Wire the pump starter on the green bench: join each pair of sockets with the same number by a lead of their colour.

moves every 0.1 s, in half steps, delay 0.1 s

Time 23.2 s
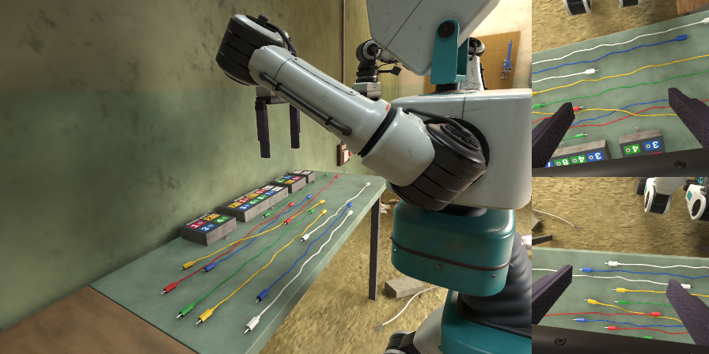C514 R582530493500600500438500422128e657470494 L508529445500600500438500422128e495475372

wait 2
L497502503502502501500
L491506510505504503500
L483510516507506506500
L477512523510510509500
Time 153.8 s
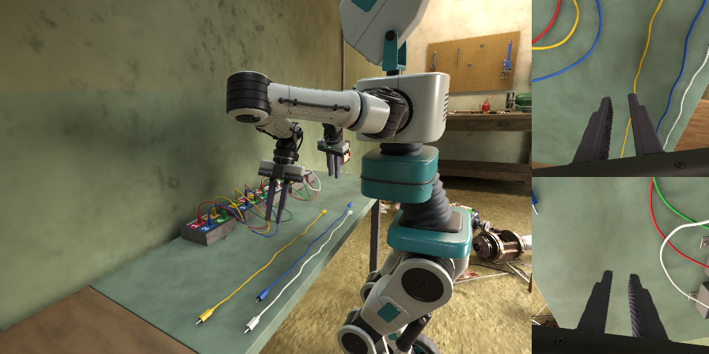C514 R572583560516592535431485571022e604494592 L498583443475593472592515464022e492493396

R513516421516486473500 L482518390470512504500
R516514419514486473500 L482518390469512506500
R515514421513488475500 L484516392467514506500e518534447
R514516423515488475500e402532403 L482516396469514506500e525548445
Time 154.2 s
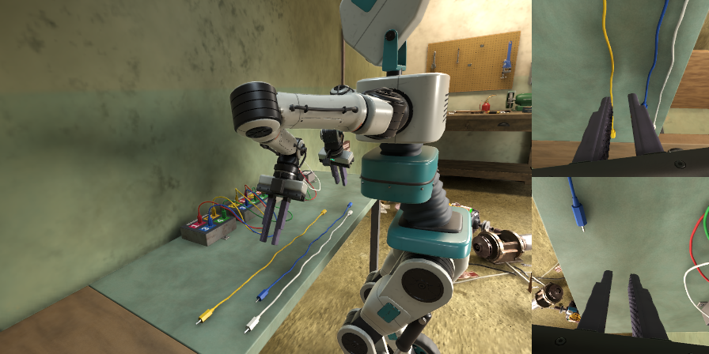C514 R576587540531581550421493561022e577499574 L494587416467581452587507451022e496500384

R513518427513488476500e415520394 L483518400472512505500e530548442
R510518439512490480500e437522411 L487518416476508504500e528534451
R508518455508492486500e459530431 L490518437482506504500e523524469
R505518472505496491500 L493516463489504503500e515522483
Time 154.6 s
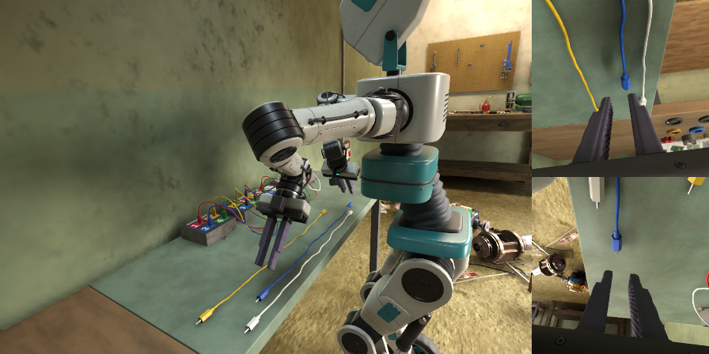C514 R579591528537572558417499555022e562505554 L492591400462573443584501445022e503508373

R502514486501498496500 L496512482493502502500
L498506493
R500502500
hold
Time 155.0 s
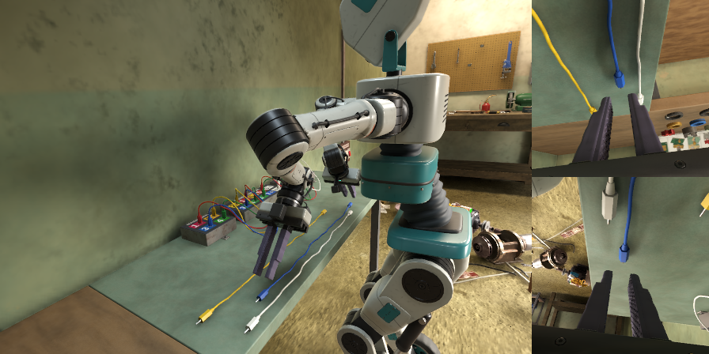C514 R579592527538571559416500554022e561507551 L491592397461570441583500445022e504510372

hold
R500506500500498500500 L500506500
R500512500 L499512498
R498520499500496500500 L499520496
R498526499500494500500 L498528493
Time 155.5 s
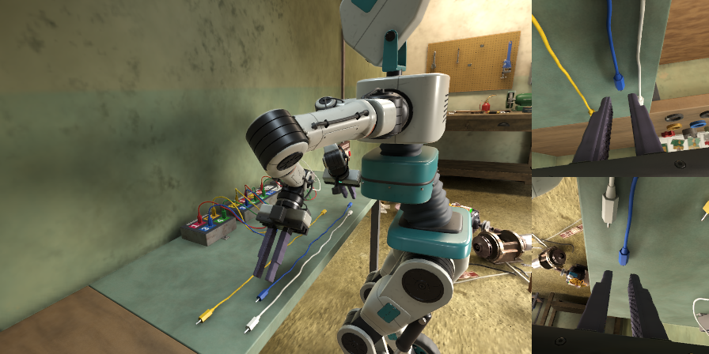C514 R579595527537571560415500553022e560509550 L491595397461571441583500445022e503510373

R498528499500494500500 L496528493e503514497
R498528499500496500500 L497526495
R501524498 L501522498
R500518500500498500500 L500518500
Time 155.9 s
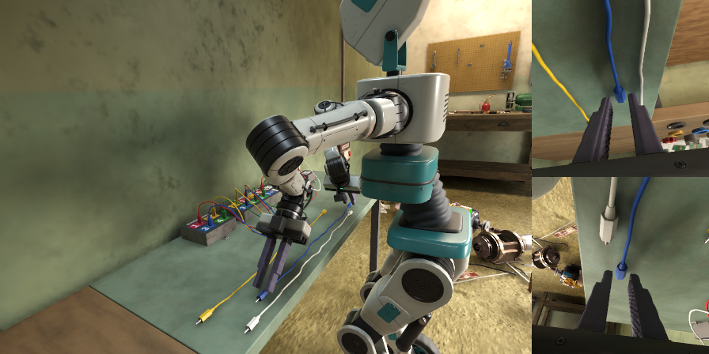C514 R579601526535571561413500550022e560513548 L491601396461570441583500445022e503513374

R500512500 L500512500
R500508500 L500508500
L500504500
hold
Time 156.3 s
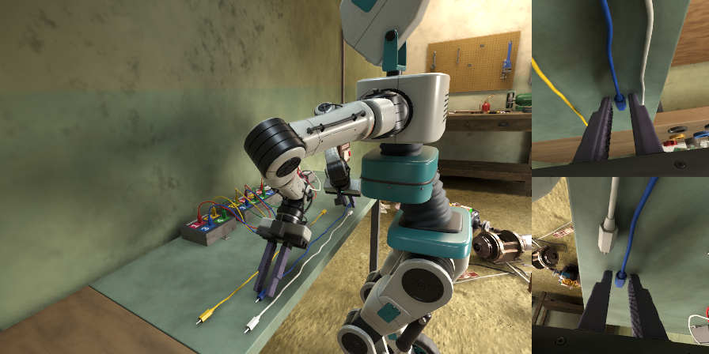C514 R579603526535571562413500550022e560514547 L491603396461570441583500445022e502514375

R500502500500500500478 L500502500500500500478
hold
hold
hold
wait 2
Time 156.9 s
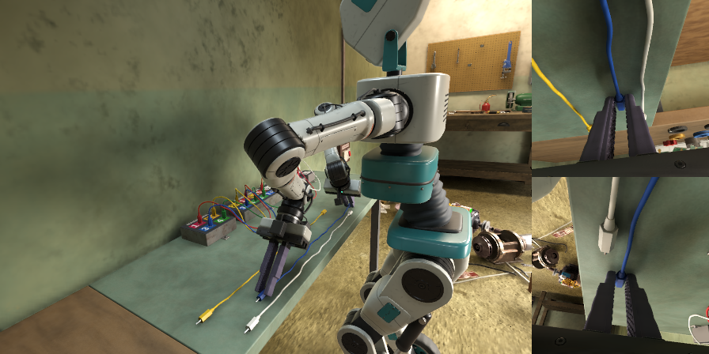C514 R579603526535570562413500550013e560514547 L491603396461570441583500445013e502514375

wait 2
R500494500 L500494500
R499484502 L500484500502502499500
R500468506497500503500 L504470509505500497500
R499458510494500507500 L508458523507500496500
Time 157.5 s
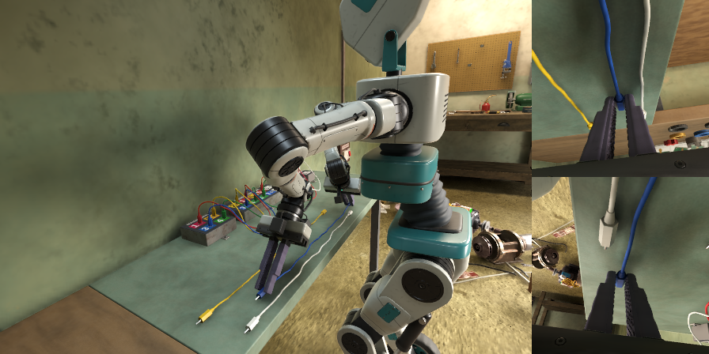C514 R578599527534572561413499549013e560511549 L491599396461572442583500444013e504512372

R497450518489502511500 L515450543511500490500
R495444526486502515500 L521446560516500488500
R496444532483502518500 L527444576523500485500
R495446536480502521500 L530446587526500482500
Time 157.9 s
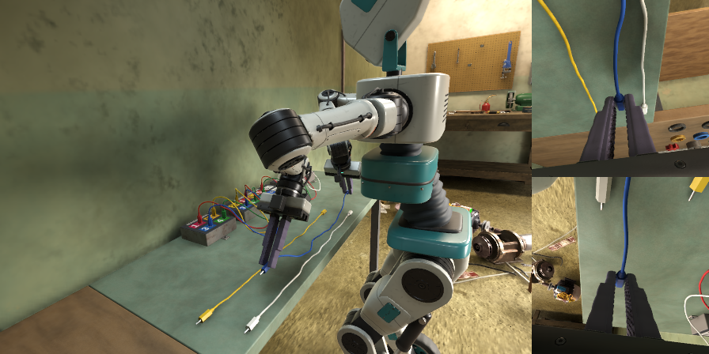C514 R578587532526582552414495551013e568497564 L495587409468582453583500444013e505508371

R494448538475502522500 L531448593526500480500
R492450539474500520500 L532448596528500481500
R491450541474500518500 L534450596528498481500
R491450541474502518500 L532452596528498481500e482468530
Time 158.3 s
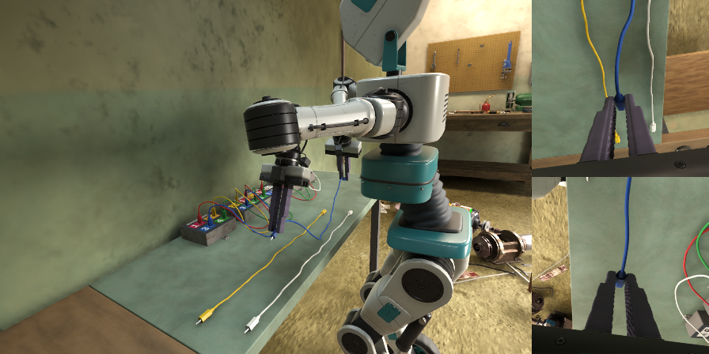C514 R576575541512593534415492552013e593486584 L503575431481594471583500444013e500503377

R489452541474502518500 L532454598529498483500
R489454542474504520500 L531454601532494488500
R486458546475506522500 L526458602533490492500
R483462547477508525500 L524462604532488496500
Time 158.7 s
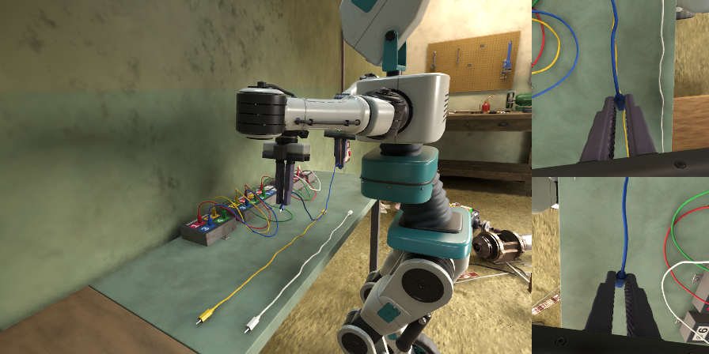C514 R573565550497599513418490557013e626488595 L509565453490599494586505449013e496498385

R483466549481512526500 L523466606531484500500
R480470553485516525500 L521470607530480504500e479474556
R477476556491520527500 L515476606529478506500
R476480558495524526500 L513482605529476506500
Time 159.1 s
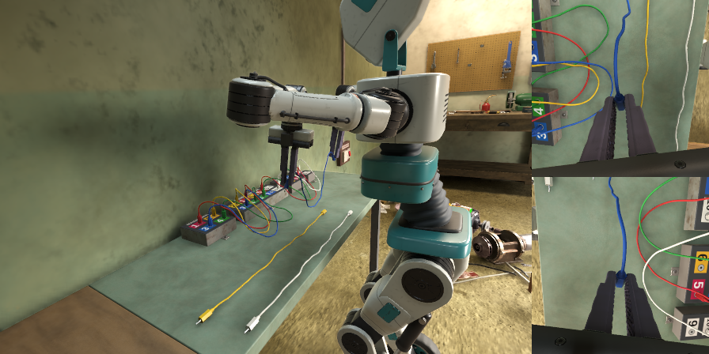C514 R568558562478597503428482567013e650495595 L513558477487598515592518464013e491493398

R474486559495526526500 L511486605528476505500
R469490562493526525500 L509488606527474507500
R466494565494528523500 L505494605525472507500
R466498565496528524500 L501498606526472505500e499494587
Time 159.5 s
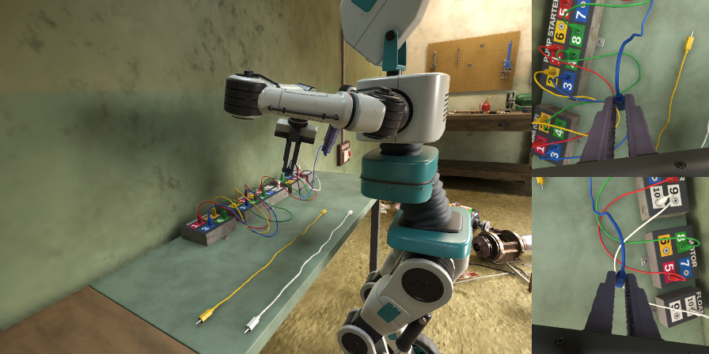C514 R561556576461592504448474581013e660500593 L515556501477593530595527488013e489491418

R461502566494528523500 L497502605526472503500
R457506569492528523500 L493504604526474503500
R450510571490528522500 L486512604525476500500
R443516572488528520500 L479518602526478497500
